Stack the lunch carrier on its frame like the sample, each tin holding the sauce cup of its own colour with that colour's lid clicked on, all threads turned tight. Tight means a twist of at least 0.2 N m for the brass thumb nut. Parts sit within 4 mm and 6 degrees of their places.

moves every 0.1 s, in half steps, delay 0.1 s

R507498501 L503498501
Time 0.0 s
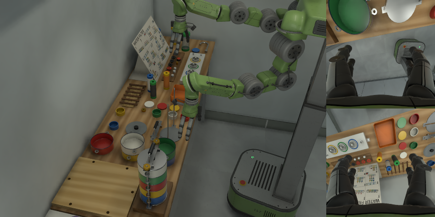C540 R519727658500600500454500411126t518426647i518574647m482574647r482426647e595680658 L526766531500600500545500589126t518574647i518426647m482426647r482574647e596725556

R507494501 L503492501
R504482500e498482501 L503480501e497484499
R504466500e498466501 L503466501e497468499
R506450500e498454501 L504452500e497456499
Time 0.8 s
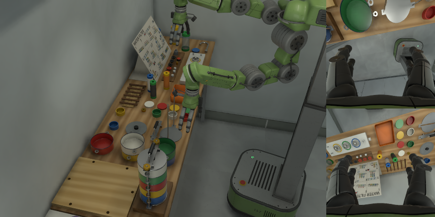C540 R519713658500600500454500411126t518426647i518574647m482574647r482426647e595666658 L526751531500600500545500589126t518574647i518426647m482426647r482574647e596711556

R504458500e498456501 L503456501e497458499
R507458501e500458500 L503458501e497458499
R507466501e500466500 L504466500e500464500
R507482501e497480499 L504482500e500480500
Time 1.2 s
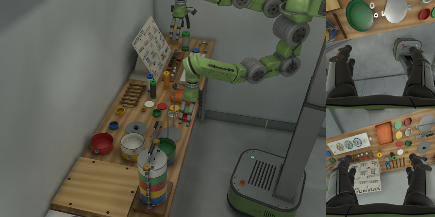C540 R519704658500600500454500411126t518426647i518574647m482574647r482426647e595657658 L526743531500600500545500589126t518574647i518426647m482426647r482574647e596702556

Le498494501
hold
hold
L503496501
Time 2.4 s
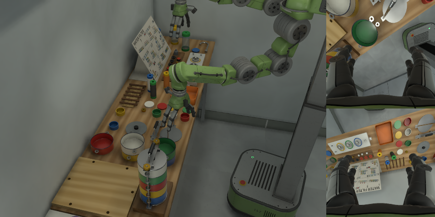C540 R519704658500600500454500411126t518426647i518574647m482574647r482426647e595657658 L509753526502600500586499551126t518574647i518426647m482426647r482574647e581700551

L440548481500572504500
L451556486500570504500
L462564487500570504500e457484485
L477572492501570502500
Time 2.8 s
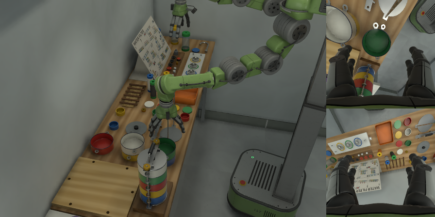C540 R519704658500600500454500411126t518426647i518574647m482574647r482426647e595657658 L497766522501600500600499500126t518574647i518426647m482426647r482574647e570697548

L490574498501566502500
L500564500500554504500
L502544499500536504500
L504522500499520503500
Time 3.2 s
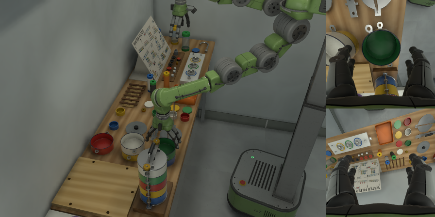C540 R519704658500600500454500411126t518426647i518574647m482574647r482426647e595657658 L495780522500600501592500462126t518574647i518426647m482426647r482574647e566698546

hold
hold
L505498502
Lt500499500i500501500m500501500r500499500
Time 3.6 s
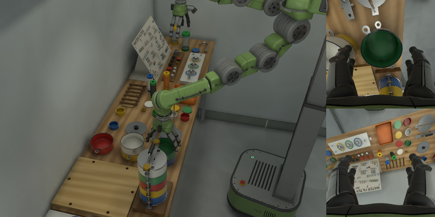C540 R519704658500600500454500411126t518426647i518574647m482574647r482426647e595657658 L495781522500600500591500459126t518574647i518426647m482426647r482574647e566699547

L506516500t500495500i500505500m500505500r500495500
L508538499i500505500m500505500
L508540499t500496500i500505500m500505500r500495500
L507526501t500497500i500504500m500504500r500496500
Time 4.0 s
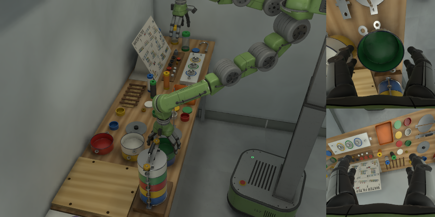C540 R519704658500600500454500411126t518426647i518574647m482574647r482426647e595657658 L495788522500600500591500459121t518569647i518432647m482432647r482568647e565700546

L505512502t500497500i500504500m500504500r500496500
L505504502t500497500i500504500m500504500r500496500
Lt500497500i500504500m500504500r500496500
L505496502t500497500i500504500m500504500r500496500
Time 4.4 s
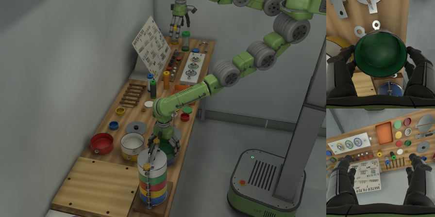C540 R519704658500600500454500411126t518426647i518574647m482574647r482426647e595657658 L495790522500600500591500459111t518564647i518437647m482437647r482563647e565700546

Lt500497500i500504500m500504500r500496500
Lt500497500i500499500m500499500r500501500
Lt500501500i500501500m500501500r500499500
Lt500497501i500507501m500507501r500492501
Lt500493502i500514502m500514502r500486502
Lt500490501i500516502m500516502r500484502
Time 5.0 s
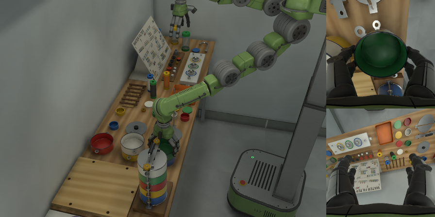C540 R519704658500600500454500411126t518426647i518574647m482574647r482426647e595657658 L495790522500600500591500459105t519561647i518440647m482440647r482561647e564700546

Lr500484502
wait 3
R529516507 L507476501e503504503
R556534514 L509454501500502500500e515516505
R577548520 L520432496500504500500e526522505
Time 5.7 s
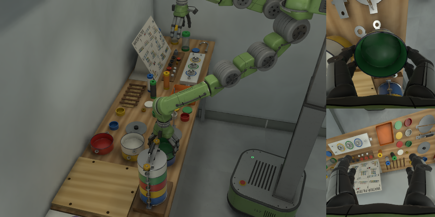C540 R523708659500600500454500411126t518426647i518574647m482574647r482426647e600664659 L495786521500600500591500458105t519561647i518440647m482440647r482561647e567702546

R590552523 L531420491500506500500
R598560527 L534426488
R602566527 L532444489500504500500
R601568525 L521466493
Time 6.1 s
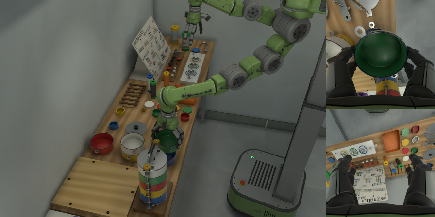C540 R543720664499600500454499411126t518426647i518574647m482574647r482426647e618681661 L502772519499600500589501455105t519561647i518440647m482440647r482561647e574705547

R599568526
R598568527e589556506
R600570528e590558504 Le496496500
R600568528 L503496501
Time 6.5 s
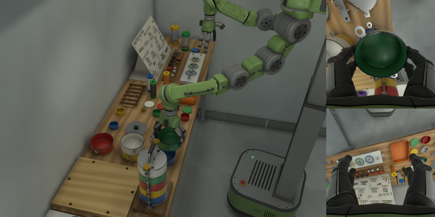C540 R564735670499600500454499411126t518426647i518574647m482574647r482426647e638695662 L502770519500600500589500455105t519561647i518440647m482440647r482561647e575705547

R602566527
R602566527
R602568527
R601570525
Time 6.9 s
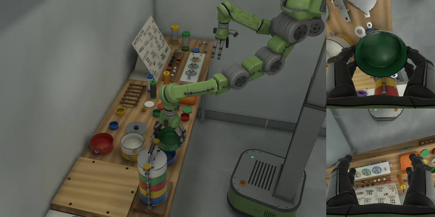C540 R585749675499600500454499411126t518426647i518574647m482574647r482426647e659707661 L502770519500600500589500455105t519561647i518440647m482440647r482561647e575705547

R599568526
R583556522
R558538515
R534522510
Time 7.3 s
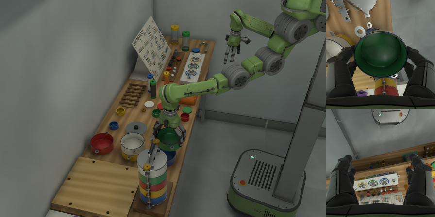C540 R602761679499600500454500411126t518426647i518574647m482574647r482426647e675713658 L502770519500600500589500455105t519561647i518440647m482440647r482561647e574705547

hold
hold
hold
hold
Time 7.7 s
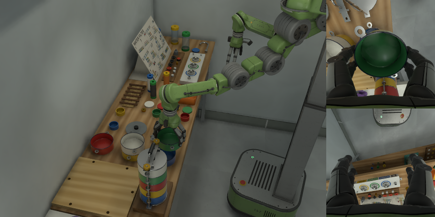C540 R603762680500600500454500411126t518426647i518574647m482574647r482426647e676713658 L502770519500600500589500455105t519561647i518440647m482440647r482561647e574705547

R504500500
hold
L507494501
L507494501
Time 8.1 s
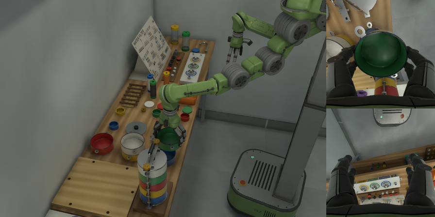C540 R603762680500600500454500411126t518426647i518574647m482574647r482426647e676714658 L502770519500600500589500455105t519561647i518440647m482440647r482561647e575705547

hold
hold
L503496501
B504501502
B511504504
